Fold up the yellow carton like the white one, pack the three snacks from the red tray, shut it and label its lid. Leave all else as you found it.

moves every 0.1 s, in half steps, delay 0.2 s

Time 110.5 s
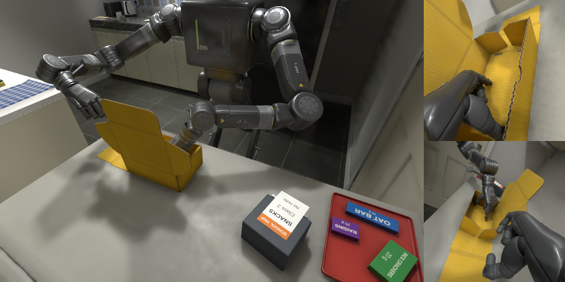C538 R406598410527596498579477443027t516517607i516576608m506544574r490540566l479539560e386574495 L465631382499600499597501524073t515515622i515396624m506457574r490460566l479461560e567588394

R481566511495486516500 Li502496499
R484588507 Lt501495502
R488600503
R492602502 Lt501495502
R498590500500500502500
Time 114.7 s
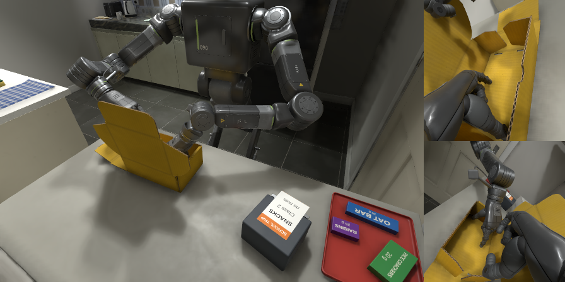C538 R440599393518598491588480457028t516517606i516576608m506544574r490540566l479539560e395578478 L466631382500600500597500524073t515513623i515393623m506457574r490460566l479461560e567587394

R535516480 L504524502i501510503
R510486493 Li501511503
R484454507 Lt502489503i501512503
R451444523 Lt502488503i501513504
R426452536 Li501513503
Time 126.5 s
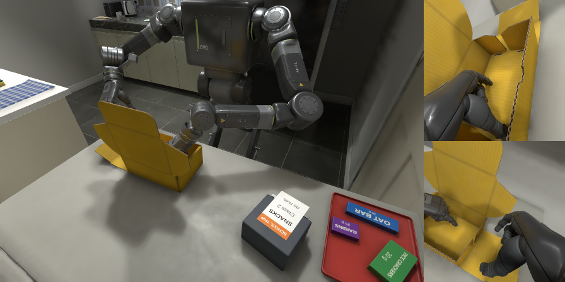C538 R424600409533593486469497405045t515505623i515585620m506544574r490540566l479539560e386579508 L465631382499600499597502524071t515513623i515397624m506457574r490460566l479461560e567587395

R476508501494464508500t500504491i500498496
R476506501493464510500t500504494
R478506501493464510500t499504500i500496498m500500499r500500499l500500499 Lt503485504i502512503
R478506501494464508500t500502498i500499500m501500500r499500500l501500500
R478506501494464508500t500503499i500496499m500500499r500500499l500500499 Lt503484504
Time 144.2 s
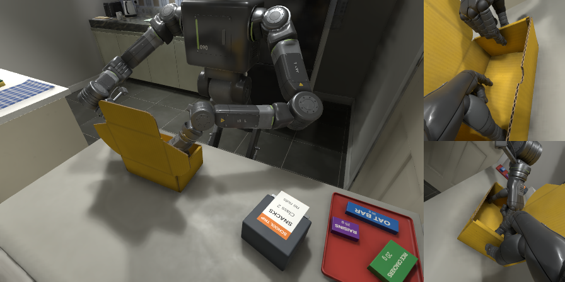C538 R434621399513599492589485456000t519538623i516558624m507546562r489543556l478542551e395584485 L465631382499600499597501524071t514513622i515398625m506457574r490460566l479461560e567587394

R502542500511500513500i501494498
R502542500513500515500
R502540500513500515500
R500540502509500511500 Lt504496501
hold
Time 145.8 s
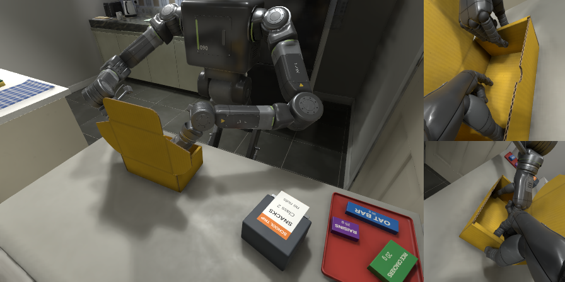C538 R435622399500600500590500456003t518533624i516558624m507545559r489543556l478542551e395581481 L465631382498600499597502524071t516513622i516398625m506457574r490460566l479461560e567587394

R500444500491500479500t497483501i499519502m500498510r500498506l500499503e487490515
R504440496488500471500t498482500i499521501m500499507r500499504l501498505 Li500511503
R515442491484500469500t498481500i499520500m500500506l501499504
R535448484484500469500t499481500i500519500m500501506r500500502
R550450475486500469500t499482500i500516500r500500502 Li500510502
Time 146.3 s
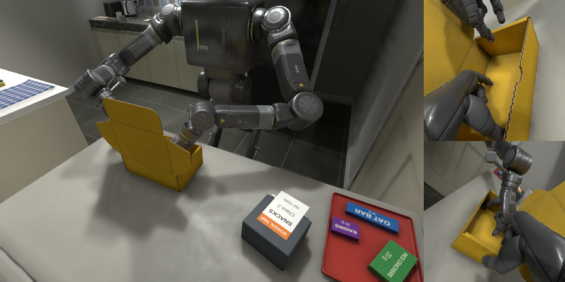C538 R436610398516598492588482456034t516513624i515581626m507543568r490540561l478540556e393580484 L465631382498600499597502524070t516513622i516398625m506457574r490460566l479461560e567587394

R546472475489500477500t500484498i500515498r500500502l500500502
R531494482493500484500r500500502
R517504491r500500502
Rt500498500r500500502
hold
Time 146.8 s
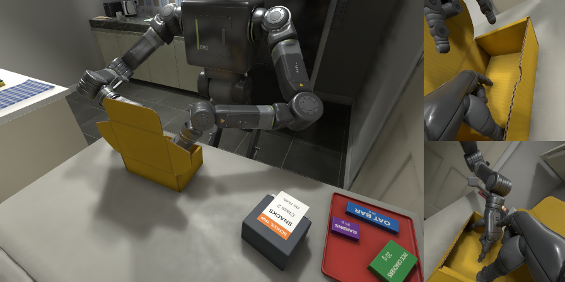C538 R447602393536592482582460459069t515489623i515603625m507544574r490540564l478539560e396584482 L465631382498600499597502524070t516513622i516398625m506457574r490460566l479461560e567587394

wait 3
R500500500
R500500502
Li500510502
R498500500
hold
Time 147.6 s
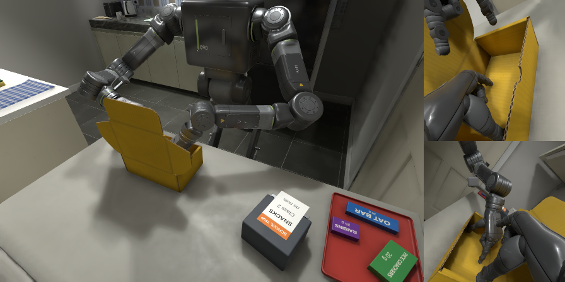C538 R447602393536592482582460460070t515488623i515602625m507544574r490540566l478539560e397585482 L465631382498600499597502523070t516513622i515398625m506457574r490460566l479461560e567587394

hold
R500500498
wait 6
R500508498
R500518498
R500522498
R500522498
R502520498
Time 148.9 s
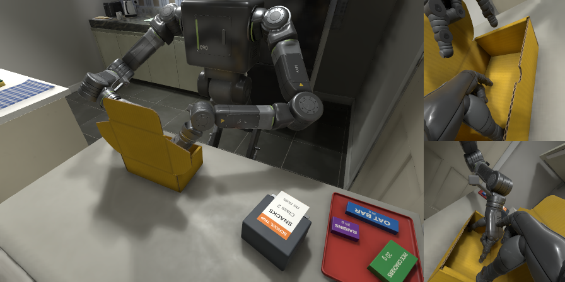C538 R447604393536592482582460460070t515488623i515602625m507544574r490540566l478539560e397586483 L465631382498600499597502523070t516513622i515398625m506457574r490460566l479461560e567587394

R502526500
R504532498
R502538498
R502540498
R502542498t501502501
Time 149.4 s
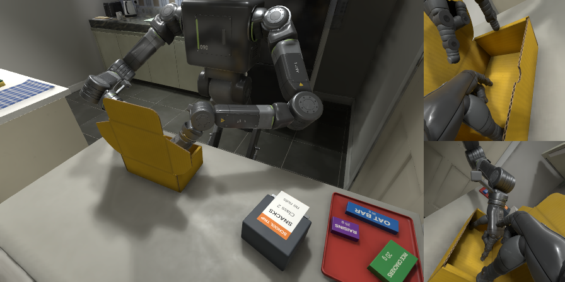C538 R447606393534592482583461459071t514487623i515602625m507544574r490540566l478539560e398586482 L465631382499600499597501524070t515512622i515398625m506457574r490460566l479461560e567587394

R502540496
hold
hold
Rt501504501
Rt501504502
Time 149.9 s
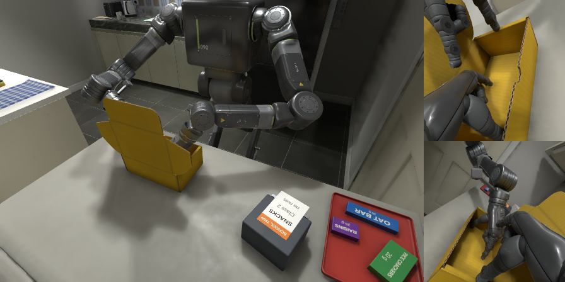C538 R448607393532593483583464458072t515486622i515602625m507544574r490540566l478539560e398586481 L465631382499600499597501524070t515512622i515398625m506457574r490460566l479461560e567587394

Li502511503
Rt501504502
Rt501505502
hold
Rt501506502
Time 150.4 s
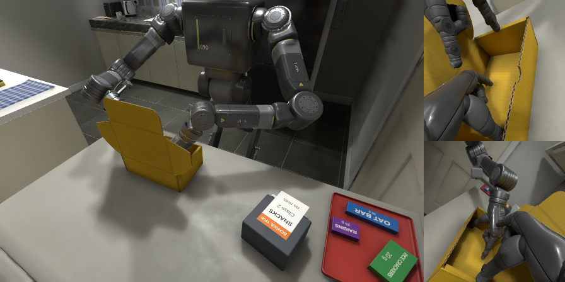C538 R448607393532593483583464458072t515486622i515602625m507544574r490540566l478539560e398586481 L465631382499600499597501524070t515512622i515398625m506457574r490460566l479461560e567587394

R502538500
Rt500507502 Li501510502
hold
hold
Rt500507502
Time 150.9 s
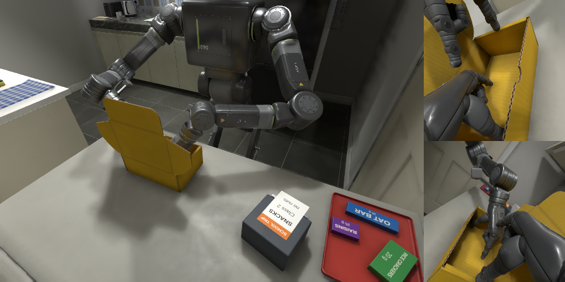C538 R447607393531593483584464458072t515486623i515603625m507544574r490540566l478539560e398585481 L465631382499600499597501524070t515512622i515398625m506457574r490460566l479461560e567587394

hold
hold
Rt500508502
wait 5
Rt500508502
hold
hold
Rt500509502
hold
R504536500
R502524500
R502510500
R500494500t501508502 Li501511502
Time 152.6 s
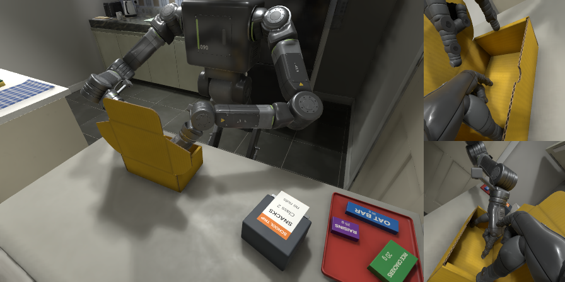C538 R447607393531594483584465458071t515488623i515603624m507544574r490540566l478539560e398585481 L465631382499600499597501524070t515512622i515398625m506457574r490460566l479461560e567587394

R500478500e496498508
R498454502496500492500 Lt503495501
R488440505498504494500t500497499
R465450518502514492500t499493498
R440472530507526490500
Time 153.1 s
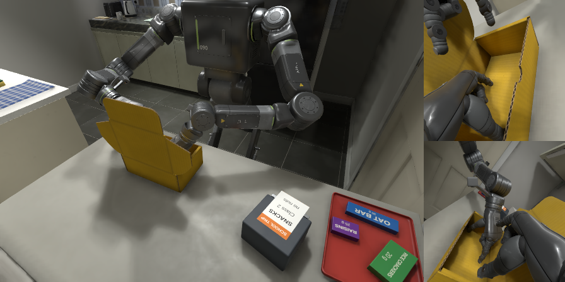C538 R447600393535592482582460459063t516496625i515604624m507544574r490540566l478539560e396584482 L465631382498600499597502524070t516513622i516399625m506457574r490460566l479461560e567587394

R428490538509532491500t500495499 Lt503496501
R426496538507534490500t500498500 Lt503495501
R428500536507534490500 Li500510502
R426500536509534489500e477484579
R426500538509534489500e479478577
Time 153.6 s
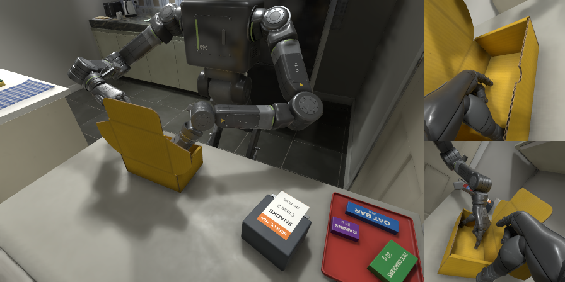C538 R430594402537590477565457438071t515487623i515604624m507544574r490540566l478539560e389582497 L465631382498600499597502524070t516513622i516399625m506457574r490460566l479461560e567587394

R426500536509532491500e483476573
R424500527509532491500
R421502513509532491500
R427506478506524494500
R442510438504512498500
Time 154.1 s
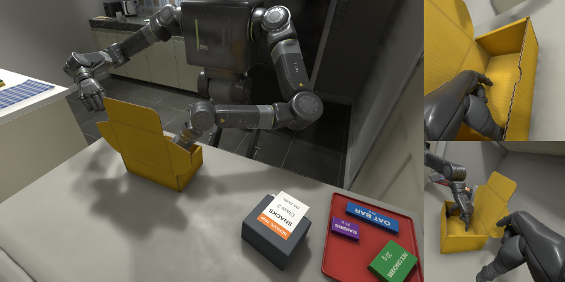C538 R410594411539588472539458418071t515488623i515604624m507544574r490540566l478539560e385576516 L465631382498600499597502523070t515513622i515399625m506457574r490460566l479461560e567587394

R471514422
R500514428500502500500 Lt504496501
R527512452 Lt504495501
R539508478 Lt503495501
R532504494
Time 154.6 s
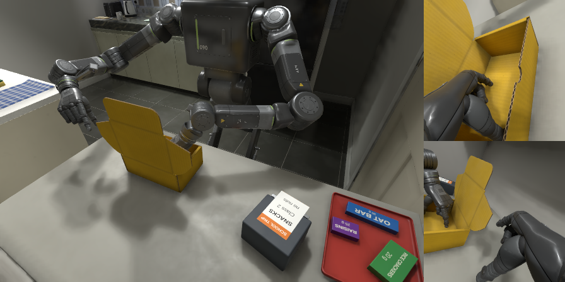C538 R401597396538588471530459414071t515488623i515604624m507544574r490540566l478539560e386578505 L465631382498600499597502523070t516513622i515399625m506457574r490460566l479461560e567587394

hold
hold
hold
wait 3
R515502517500506498500
R528502534500512496500
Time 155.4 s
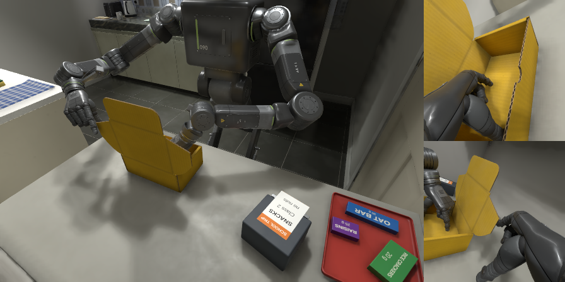C538 R406598395538588471530459414071t515488623i515604624m507544574r490540566l478539560e387580504 L465631382498600499597502523070t515513622i515399625m506457574r490460566l479461560e567587394

R536502538498516496500e490490562
R538500534498518494500i501502499
R546502529498520492500i501503499
R557502524498520494500
R565502516498522494500i502505499
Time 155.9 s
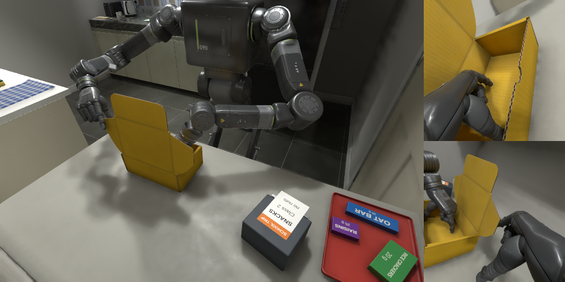C538 R413598402537586466519457412070t515488623i514603624m507544574r490540566l478539560e385578515 L465631382498600499597502523070t515513622i515399625m506457574r490460566l479461560e567587394

R568502508496524494500i502504499
R570502496496524494500i502503499
R567500484496524494500
R562500472496526496500i503501500
R554502463496526496500 Li501510503
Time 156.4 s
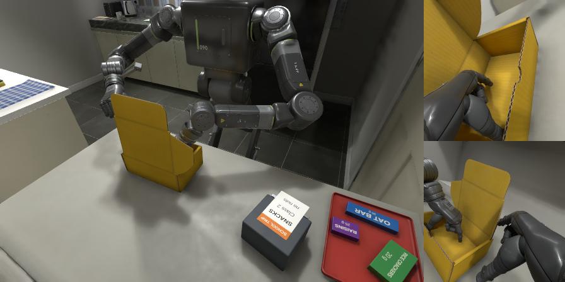C538 R428599406534583456497454411072t515488623i514607623m507544574r490540566l478539560e388583522 L465631382498600499597502523070t515513622i515399625m506457574r490460566l479461560e567587394

R549502457496528496500
R537502450498526498500i503501500
R523502447500516500500i502500500
R509504446500506500500
R497504450i501500500 Li501509502
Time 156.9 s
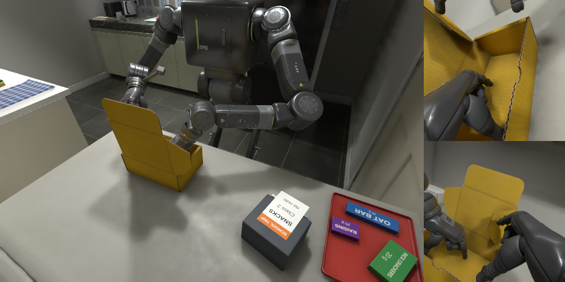C538 R441599397526580446474452417072t515488623i516607623m507544574r490540566l478539560e407604510 L465631382499600499597502524070t515513622i515399625m506457574r490460566l479461560e567587394

R491504457
R491502475i500501500 Li501508502
Ri499501500
hold
R500500500
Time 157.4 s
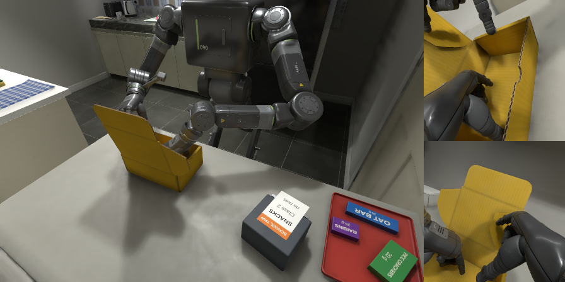C538 R442599387524580445472451417072t515488623i517606624m507544574r490540566l478539560e411606500 L465631382499600499597502524070t516512622i515399625m506457574r490460566l479461560e567587394

R503500516
R506500534502500500500i499501499 Li501508502
R499500550502494500500
R484500559502488502500 Li501507501
R465500556504478502500i499501500
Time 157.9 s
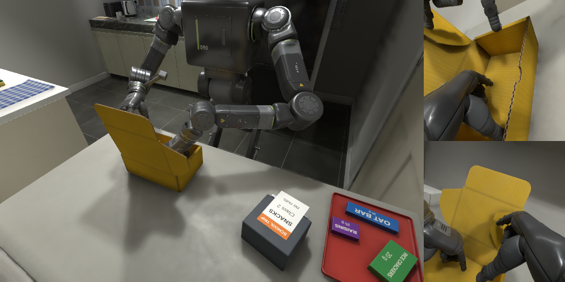C538 R442599390524580445472452417072t515488623i516606624m507544574r490540566l478539560e411606503 L465631382499600499597501524070t516512622i516399625m506457574r490460566l479461560e567587394

R453498547504472504500
R446496533504472504500
R449498521504476502500i500499501 Li500509502
R449498511504480502500 Li500510503
R452498505504482504500
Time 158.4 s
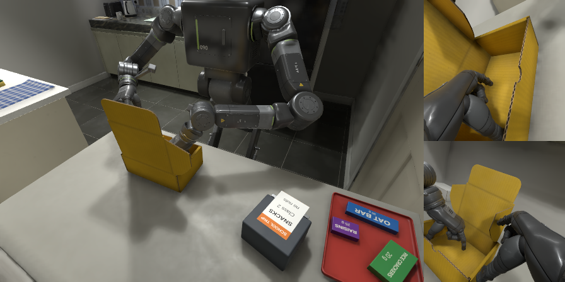C538 R434599404531582452490453412072t515488623i515607623m507544574r490540566l478539560e394591519 L465631382499600499597501524070t516512622i516398624m506457574r490460566l479461560e567587394

R468498500502488502500 Li501511503
Li501510502
hold
Li501509502
hold
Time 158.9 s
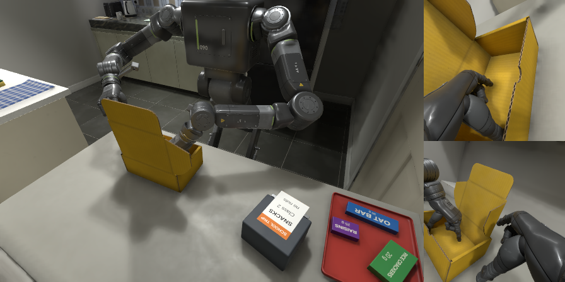C538 R425599407535584458502455411072t515488623i515606623m507544574r490540566l478539560e386578522 L465631382499600499597502524070t515513622i515399625m506457574r490460566l479461560e567587394

hold
Li501510502
R502500496
hold
R500500496
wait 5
R507504520 L508504502
R515506545 L508480502502500496500
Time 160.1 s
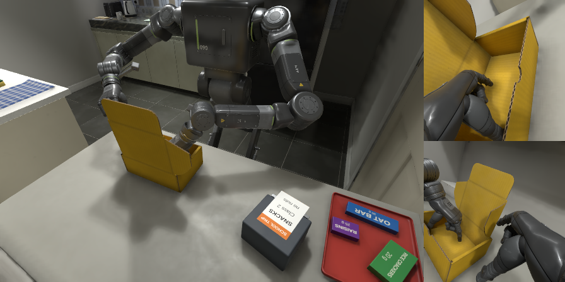C538 R425599406535584458502455411072t515488623i515606623m507544574r490540566l478539560e386578522 L465631382499600499597502524070t515513622i515399625m506457574r490460566l479461560e567587394

R527508554504498504500 L504446500t502497501
R539506546509492511500 L502414500t498502501i500499500
R547502519515488517500 L508402498500500502500t497504500i499489498
R547500487521484523500 L516404493502500504500i499487497
R546498465522484525500 L539422480503500510500e547464489
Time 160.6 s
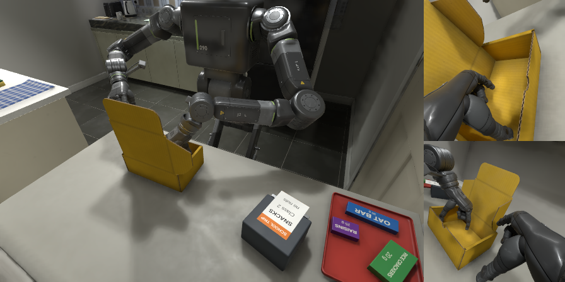C538 R430600416533586462506458410072t515488623i515606623m507544574r490540566l478539560e385575529 L466621383500600500597500524062t518509623i516408627m506457574r490460566l479461560e567584392

R547496459522482525500 L566440468507500518500e584468503
R546496461523484523500 L585460461509500525500
R548496463520484525500 L593472462508498527500
R551498459520482525500 L593476462506498526500
R549504451521484523500 L591476461506500526500
